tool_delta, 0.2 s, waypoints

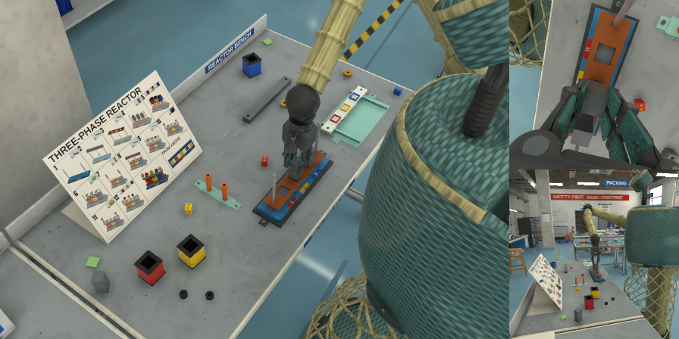R 124 1134 967, 0 100 -1, -81 0 58, 30. Base. Camera 1253, 0 77 64, 100 0 0

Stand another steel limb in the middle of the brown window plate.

R500500504500500500485 B500500500
